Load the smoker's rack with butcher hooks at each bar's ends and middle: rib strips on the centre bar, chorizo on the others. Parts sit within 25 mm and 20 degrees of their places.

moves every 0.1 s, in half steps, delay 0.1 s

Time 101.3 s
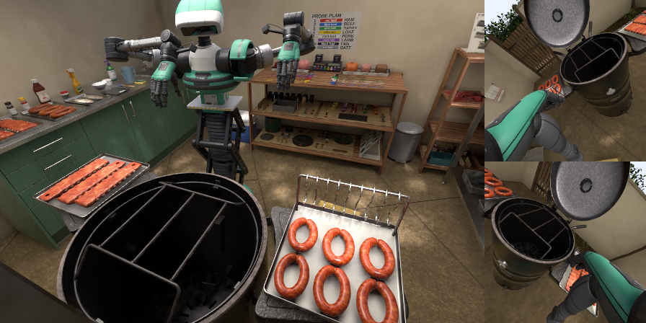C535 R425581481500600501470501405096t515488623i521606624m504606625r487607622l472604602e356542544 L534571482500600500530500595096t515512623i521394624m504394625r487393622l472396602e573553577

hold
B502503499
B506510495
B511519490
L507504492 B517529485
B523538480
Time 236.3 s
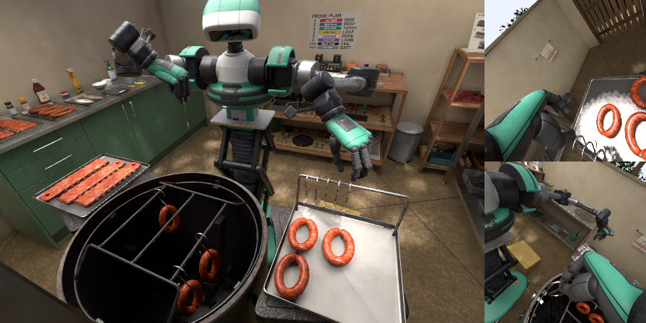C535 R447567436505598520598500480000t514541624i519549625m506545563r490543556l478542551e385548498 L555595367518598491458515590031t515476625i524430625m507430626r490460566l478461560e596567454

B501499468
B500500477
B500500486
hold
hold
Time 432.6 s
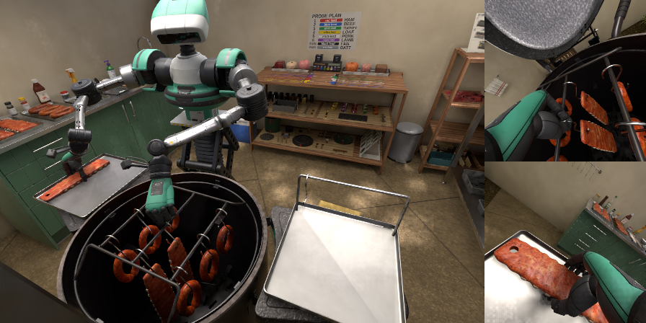C535 R319646449498600495409500542065t516510625i521590626m504590625r488590622l472590609e318580520 L431638371507599492499508600000t512459625i518451625m507455563r490457556l478459551e503573438

Rt501534492i499477498m500488499r500494500 L499500503500514500500t503502500i500496501
Rm501488499r500494500l501498501 L503500501500518500500t503506500i499493500m500500506r500500502l501501505
Rt501534492l501498500 L502498499498516501500t502511500i498489500m500500505r500501506
Ri500479498r500495500 L500500500498510501500t501511500i498487500m500500504l501501503
Lt500507500i498491500m500500503r500501505l500500502
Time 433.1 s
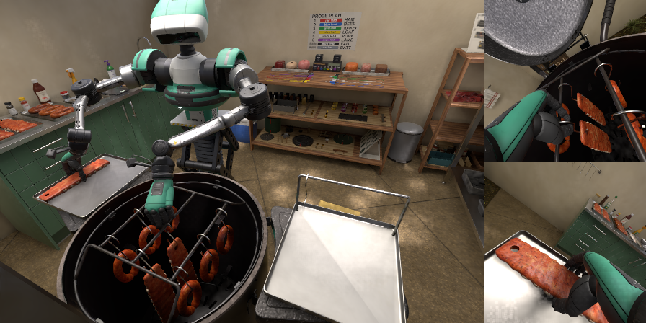C535 R319646449498600495409500542062t516512625i520588626m504588625r487588622l473587609e318580520 L431638372506599490511509599003t515467625i516442626m507456572r490459562l479460556e506573439

Lt500502500r500501503l500500502
Rr501495500l500497501 Lr500500502
Lr500500501l500500502
hold
Rt500535492r500495500l500499500
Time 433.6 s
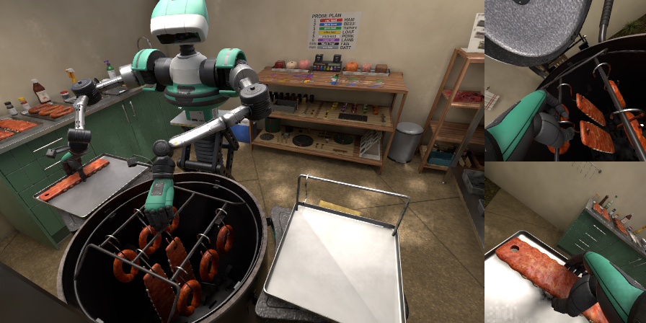C535 R319646449498600495409500542062t516511625i521588625m504588625r488588622l472587610e318580520 L431638372506599490512509599010t515471625i515436626m507456574r490460566l478461559e506573439

hold
Ll501500500
R502498499 L502498499
R501498497 Li500499500
L502500499
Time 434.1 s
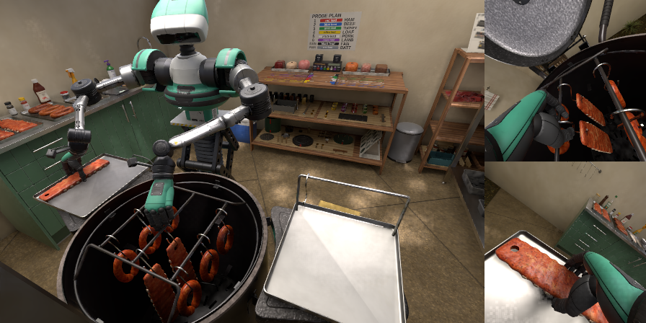C535 R319646449498600495409500542062t516511625i521588625m504588625r488588622l472587609e318580520 L431638372506599490512509599010t515471625i515436626m507456574r490460566l479461559e506573439

hold
hold
hold
hold
R502488499 L500484500
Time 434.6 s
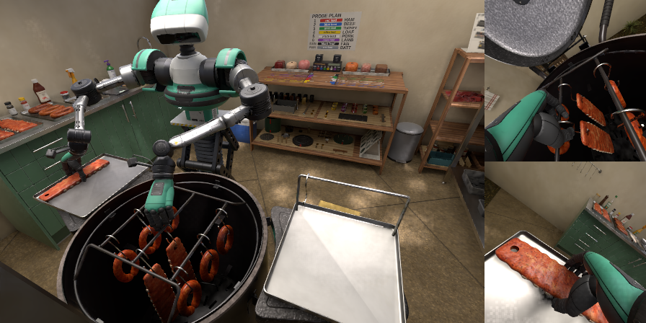C535 R319646449498600495409500542061t516511625i521588625m504588625r488588622l472587609e318580520 L431638372506599490512509599010t515471625i515436625m507456574r490460566l479461559e506573439

R502472499500498500500e497484502 L499466503i499498500
R500444500e494474506 L500438504i499499500
R501422502500496500500e493474508 L507420508502500499500
R505414501500488500500e493472511 L529416514502496496500i500501500
R509420499500478500500e492472514 L551424517503492494500
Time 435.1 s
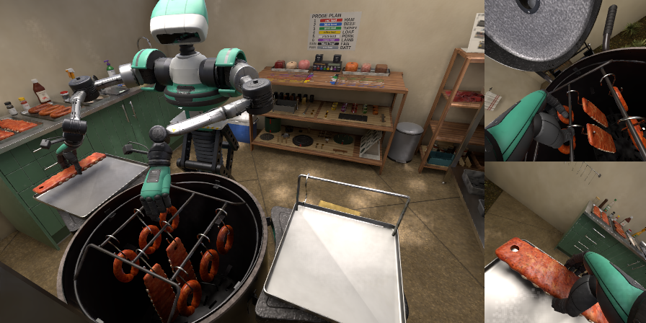C535 R319634449498600495408500540062t516511625i521588625m504588625r488588622l472587609e317576521 L432625372506599491511508599011t515471625i515435625m507456574r490460566l479461559e508568439

R515432494501464502500t499535492l500498500e490474522 L572430516505490493500
R517444490501452502500e491478524 L583430517506488490500
R519452489501444502500e491480528 L592428519506488490500
R518454492500442500500m500490499r501495500l501497501e489482537 L592428519506486490500
R518454492498442501500e490484538 L592430519506486490500
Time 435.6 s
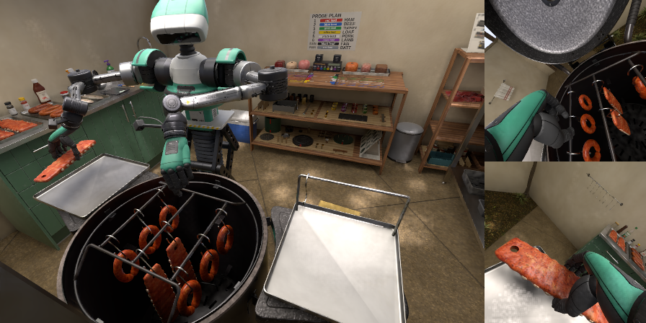C535 R323619446500600495400500501062t515511625i521588625m504588625r488588622l472587609e315570526 L452606377514599495502505600010t515471625i515436625m507456574r490460566l479461559e520561444

R517458493498444501500e491490537 L593434521506484490500
R517454490498444501500e493486536 L595434517506480490500
R517458490500444500500l500498500 L602446513507474489500t500497500i500503500
R517456490500442500500 L606454508506466490500t501495499i501504499
R516458491501442502500 L611468505506460490500t500497500i500502500
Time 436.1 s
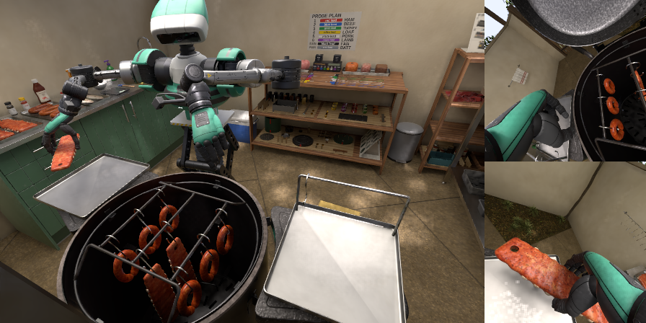C535 R328609444503600496412500452061t515511625i521588625m504588625r488588622l472587609e313566536 L477590381523597503483501599008t515470625i515437626m507456574r490460566l479461559e532556451

R517456490498444501500 L610482499507452492500t500496499i500503499e519494517
R517454490498444501500 L607496494505446493500t501493498i501507498m500500498r500500498l500500499
R517454490498444501500 L601506490503442494500t500501500i500500501m500500501r500500501l500501500
R517454490500446500500 L598514490503442494500i500498501r500500501
R514462492500454500500 L595520489503442494500r500500501l500500501
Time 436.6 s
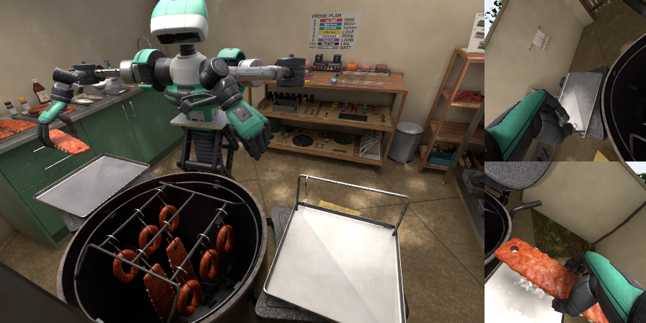C535 R332599441504600497448500415061t515511625i521588625m504588625r488588622l472587609e312565542 L504588381523596517442499581001t515465623i516441625m507456574r490460566l479461559e536555455

R512470493498466501500 L594520487503442494500
R507482496498480501500 L591520489503446494500
R504488500500492500500 L584524493501454495500e491500492
Re501496502 L580536498500468496500
L573544502501482497500
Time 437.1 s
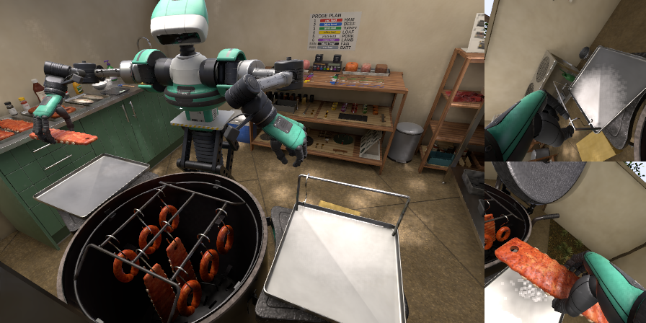C535 R334594440505600498468500405061t515511625i521588625m504588625r488588622l472587609e312564543 L527594379516594529411501546005t515468624i516439625m507456575r490460566l479461560e535557453

L557538506499492498500
L536534507
L516516504
L505504501
hold
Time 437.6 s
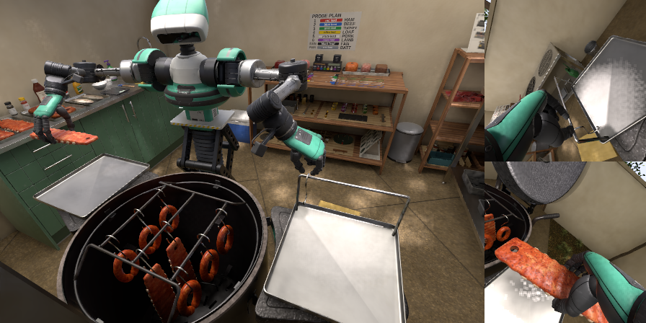C535 R334594440505600498468500405061t515511625i521588625m504588625r488588622l472587609e312564543 L537601380516594530409502542005t515468624i516439625m507456575r490460566l479461560e538559456

hold
L503514505
L506530510502500499500
L509546516502498499500
L510552517
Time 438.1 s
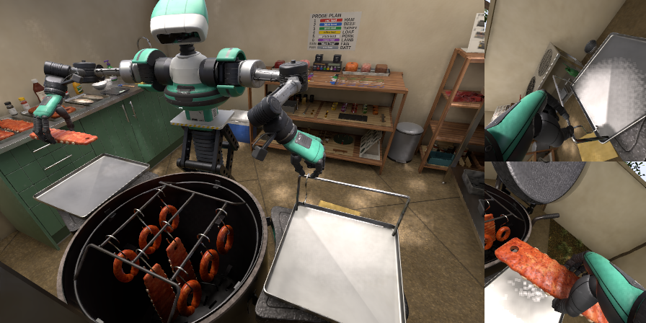C535 R334594440505600498467500405061t515511625i521588625m504588625r488588622l472587609e312564543 L538605381516594530409502542005t515468624i516439625m507456575r490460566l479461560e539560457

L509550516
L507538512
L505522509
L502508503502500499500
hold
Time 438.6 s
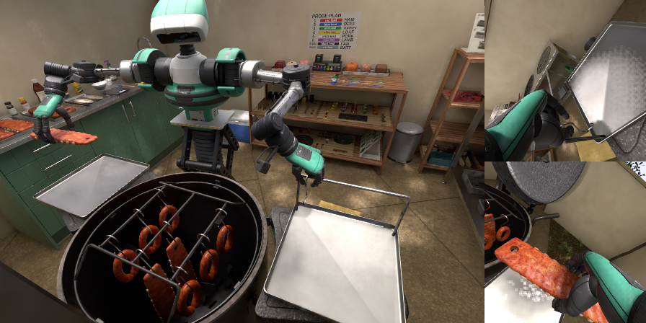C535 R334594440505600498467500405061t515511625i521588625m504588625r488588622l472587609e312564543 L540616384516594530409502541005t515468624i516439625m507456575r490460566l479461560e542564459

L500498500500500500500t500497500i500502500
Lt500495500i500505500
hold
Lt500495500i500505500
Lt500496500i501505500
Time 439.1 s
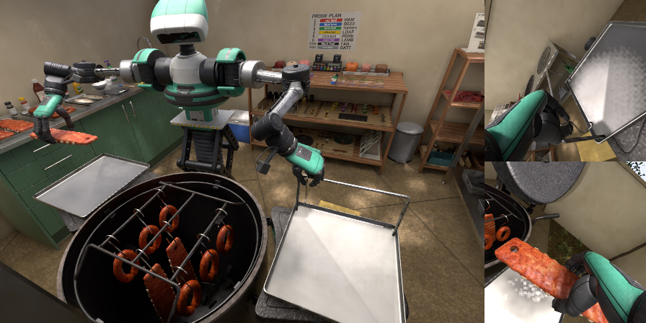C535 R334594440505600498467500405061t515511625i521588625m504588625r488588622l472587609e312564543 L540615384516594531409502541000t515464624i516443626m507456575r490460566l479461560e542564459

Lt500496500i501505500
Rm501490499r500495500l499497501 Lt500496500
Lt500498499i500503499m500500499
Lt501494497i501507497m500500497r500500498l500500498
Lt501494498i501506498r500500497
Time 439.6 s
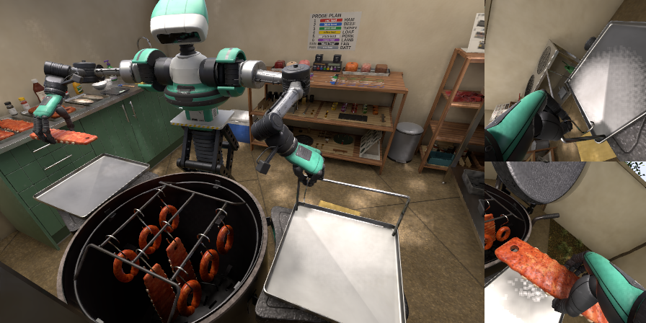C535 R334594440505600498467500405061t515511625i521588625m504588625r488588622l472587609e312564543 L540615384516594531409502541000t515459624i517449625m507456574r490460566l479461560e542564459

Li501505499m500500497r500500497l501500497
Rl501498500 Lm500500497r500500497
L500496500m500500497r500500497l501499498
L499488498m500500497l500499498
L499476498t501494498i501506498m500500497r500499498
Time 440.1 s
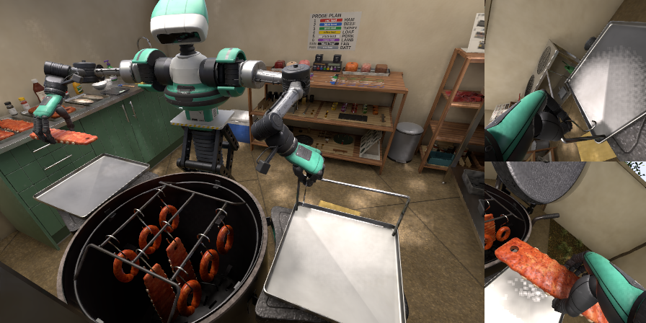C535 R334594440505600498467500405061t515511625i521588625m504588625r488588622l472587609e312564543 L540615384516594531409502541000t515460624i517450625m507456569r490460562l479460556e542564459

L498464497l500500499
L496454493t501494499i500504499m500500499
L491446489t501494499i500503499m500500502r500500501l500500501
L484442484i500504499
L475442480t501493498i501506498m500500501
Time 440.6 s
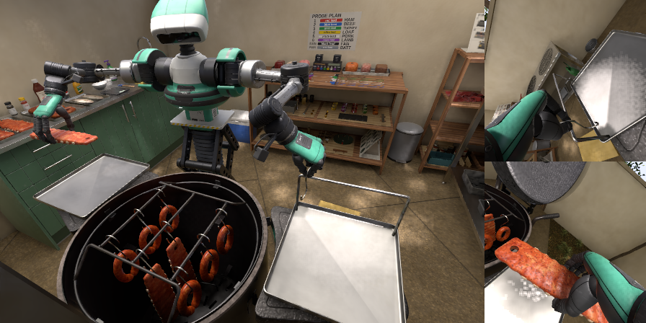C535 R334594440505600498467500405061t515511625i521588625m504588625r488588622l472587609e312564543 L538604382516594531409502541000t514459625i517448626m507456568r490459561l479460555e540561457

L463442480500502500500t501494498r500500499l500500499
L452444481499504503500t501493498i501507498m500500499
L441446486498506504500t501492498m500500499
R502494499 L432444491496510505500r499499499e469470483
R509488492499498498500 L424446500495514507500m500500499e476464491
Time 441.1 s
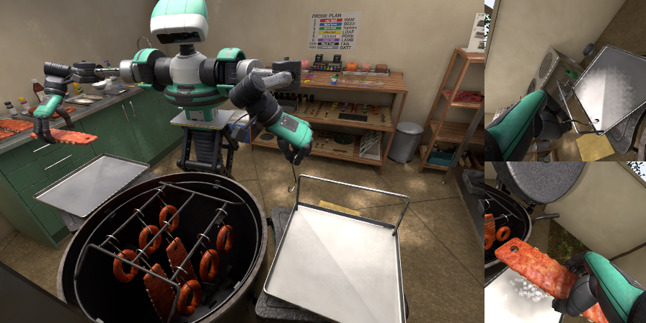C535 R334594440505600498467500405061t515511625i521588625m504588625r488588622l472587609e312564543 L526589377515594529410501544000t514459625i517449625m507456568r490459560l478460555e532557451

R519480480e503492477 L416446507493518508500e486470499
R535464461498494497500e506482455 L408446509491522512500e488474500
R553450444496492493500 L405446511490526515500e488474500
R565442433495492491500l499497501 L403450512490528515500i502508497e488470503
R566438427495492491500 L401448513490528515500t502491497i502509497m500500499r500500499l501500499e482466501
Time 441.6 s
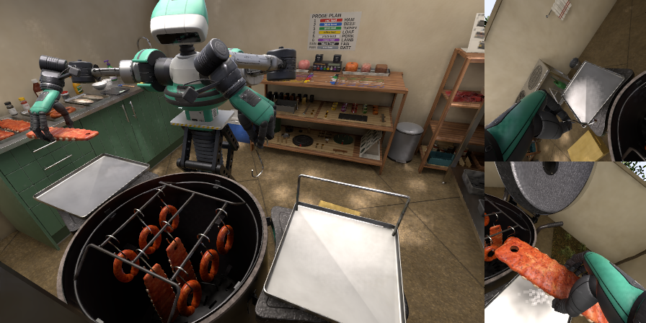C535 R343586430509600497472500404061t515511625i521588625m504588625r488588622l472587609e313561534 L502576378511598519420497560000t514459625i517449626m507456567r490458560l478460554e528549450

R568436426493490492500 L400446514490528515500t502490496i502510496m500500498r500499498l501499498
R566436427492490491500 L398446515489528518500t502489496i501512496m500500497
R567438429494492490500 L398446515489528518500t502491497i501511496r500499498l500499498
R565438428495492491500 L400446514488528516500t502492498i501509497m500499499
R566438430493490492500l501498500e554470430 L401446513488528516500t501493498i501508497e469476495
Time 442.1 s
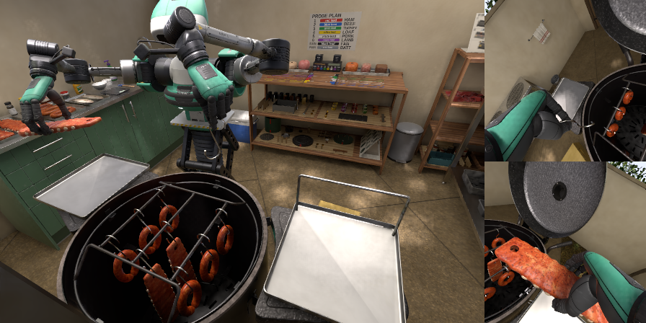C535 R361571410518598494479498402061t515511625i521588625m504588625r488588622l471587609e322555512 L475562381501600508439494579000t514458624i517449625m507456564r490458557l478459552e522542449

R564440431493492492500e555470436 L401448513488528516500t502493498i501507498m500500501r500500501l500500501e465474495
R552450442493494492500e552474447 L400446514490528515500t502491497i501508497e463478496
R538462457494496494500 L400448514490528515500t502492498i501506498e458478494
R519478477496498498500 L401448513489528518500m500500501l501501501
R508486493 L404450514488526516500t502492497i502508497
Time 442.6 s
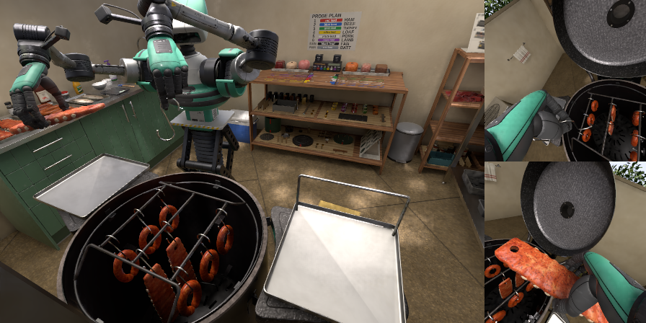C535 R374559395525597492485495401061t515511625i521588625m504588625r488588622l472587609e335549496 L448549383489599501462495592000t514459625i517449625m507456565r490458558l478459553e512536448

L415456512491524512500t502491497i502510497l501500500
L425460511493520511500t502489496i502511496m500500499r500500499l500499499
L442468508494516510500t502489496i501512495m500500498r500500498l500499498
L456476507493512508500t501492497i500507497
L472486504497508506500t502492498m499500500r500500501l500501500
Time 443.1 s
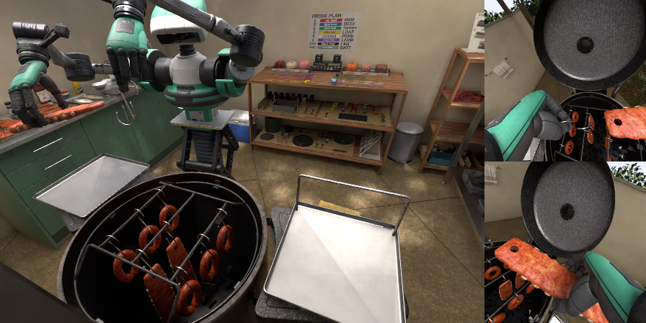C535 R375558395525596491485495401061t515511625i521587625m504588625r488588622l472587609e337548495 L428539386479598497480499598000t513459625i517450625m507456564r490458557l478458552e501532447

L484490505498506504500i501505498m500500502l501501501
L492494502l501501502
L497496502498500501500m500500502
Lr500501501
hold
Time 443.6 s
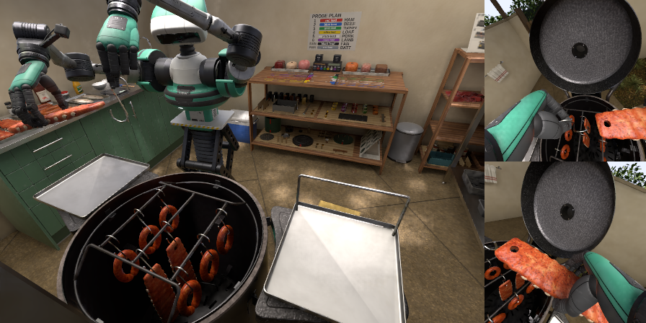C535 R375558394525596491485495401061t515511625i521587625m504588625r488588622l472587609e337548495 L424537386476597496483500599000t514458625i517449625m506456566r490458559l479460553e499532447

hold
hold
hold
hold
R500496504
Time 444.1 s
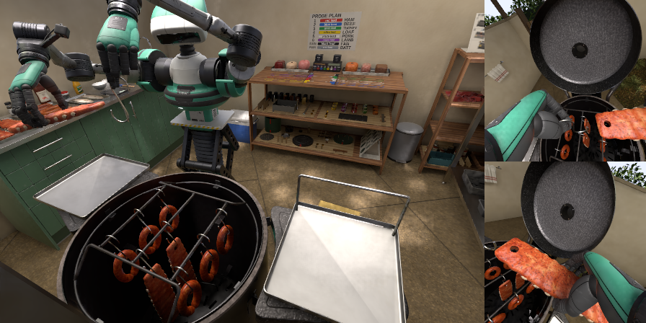C535 R375558394525596491485495401061t515511625i521587625m504588625r488588622l472587609e337548495 L424537386476597496483500599000t514457624i517449625m506456567r490459559l479460554e499532447

Rt501535492i500480499m500491499l500497501
hold
hold
R509492495501496502500
R516490488503492501500
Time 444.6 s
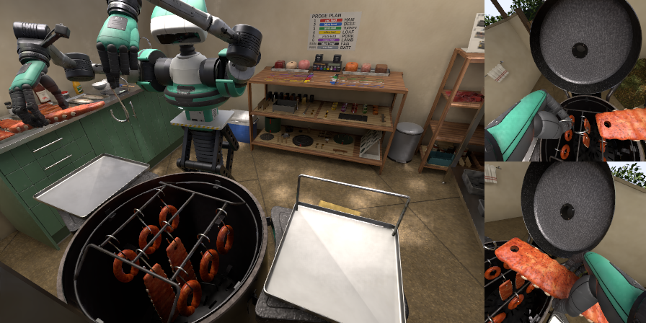C535 R375558395525596491486495401062t515511625i521588626m504588625r488588622l472587609e336548496 L424537386476597496483500599000t514457624i517449625m506456567r490459559l479460554e499532447

R527486482504490502500
R532486479504490502500
R535486484504492502500
R533490493
R531492498500498500500
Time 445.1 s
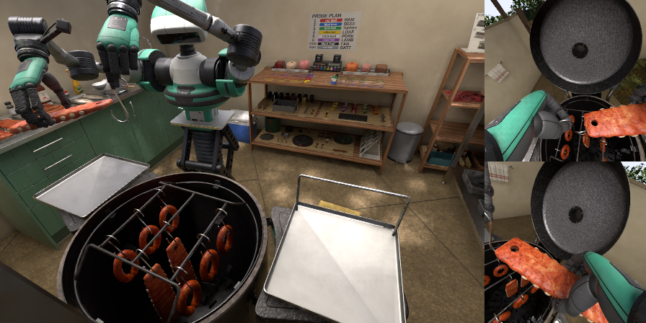C535 R382556390524597497494499400062t515511625i521588626m504588625r488588622l472587609e345546490 L424537386476597496483500599000t514457624i517449625m506456567r490459559l479460554e499532447

R528496500
R517504502
R505514501
R498520501
R494522501
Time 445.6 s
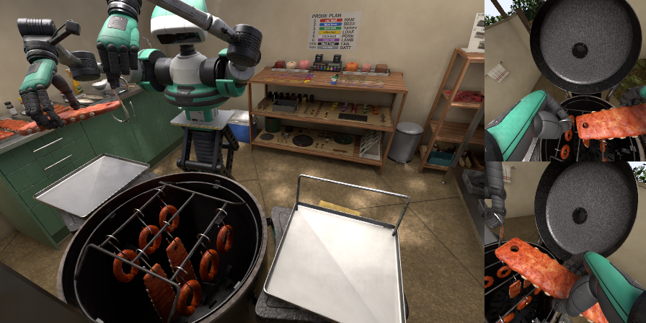C535 R387558390524597497494498400062t515511625i521588626m504588625r488588622l472587609e347546488 L424537386476597496483500599000t514457624i517449625m506456567r490459559l479460554e499532447

R495520503
R495514503
R499506503
hold
R501498502
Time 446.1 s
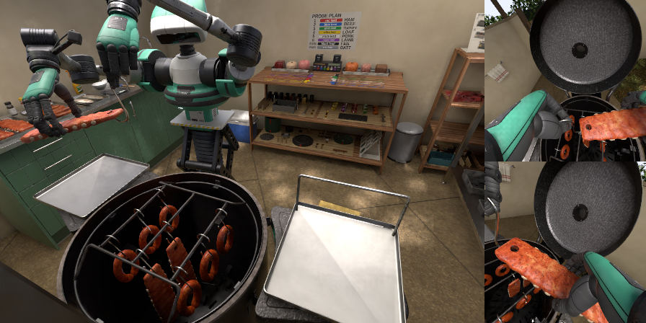C535 R386563390524597497494498400062t515511625i521588626m504588625r488588622l472587609e344549489 L424537386476597496483500599000t514457624i517449625m506456567r490459559l479460554e499532447

hold
hold
hold
R503504505500500496500
R505514509500502488500e483510510
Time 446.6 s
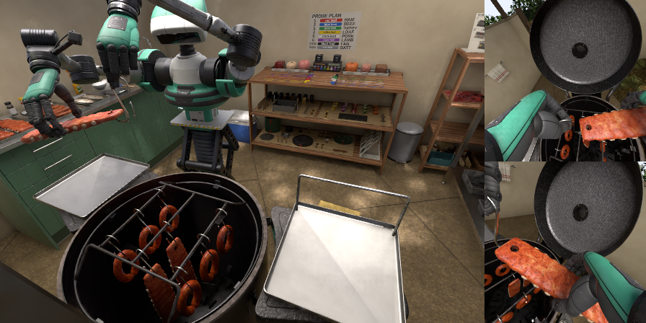C535 R386563390524597497494498400062t515511625i521588626m504588625r488588622l472587609e344549489 L424537386476597496483500599000t514457624i517449625m506456567r490459559l479460554e499532447

R508530509500504479500
R508540507498504469500
R512548505497502463500
R515546503498502460500
R519544501498500460500
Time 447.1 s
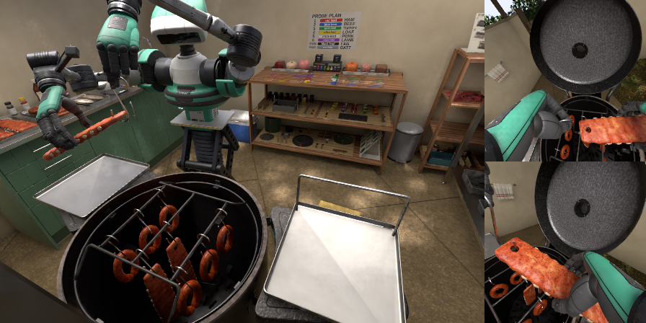C535 R389573391547588495491499400062t515511625i521588626m504588625r488588622l472587609e337558492 L424537386476597496483500599000t514457624i517449625m506456567r490459559l479460554e499532447

R522544501497500458500t500535492l500498500
R524542502495502459500
R526540501495502459500e487554517
R530536499498500460500
R532536500498500460500 Li501508497
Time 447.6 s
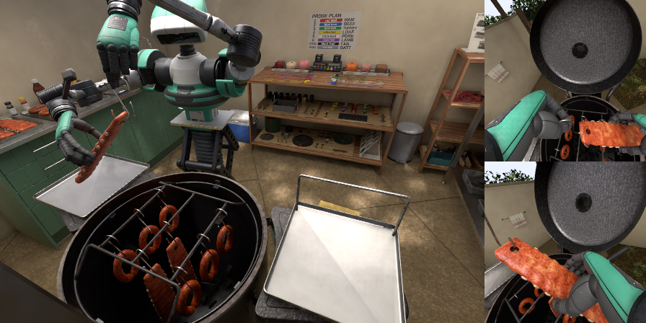C535 R397584391576565492490499401062t515511625i521588626m504588625r487588622l472587609e332574496 L424537386476597496483500599000t514457624i517449625m506456567r490459559l479460554e499532447

R537534500497502458500 Li501506498
R538534499497502458500 Li501507498
R543528498496502461500
R543526498496502461500l501496501
R545522497497500463500 Li501508497
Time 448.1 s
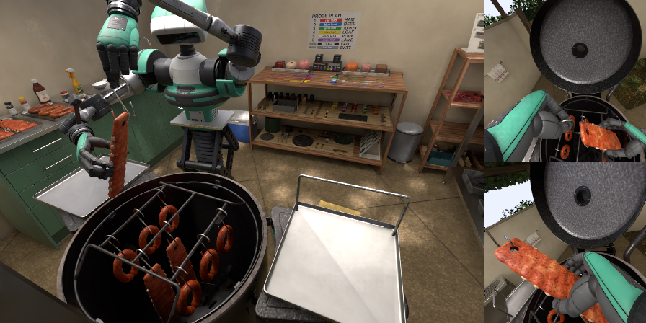C535 R408591390594533489489500401062t514511625i521588626m504588625r487588622l472587609e335590498 L424537386476597496483500599000t513458625i517449625m506456567r490459559l479460554e499532447

R544520496496500465500
R543514494496500472500
R538512494496500477500t502535492l500497501
R537508492495500480500
R537508492496500481500
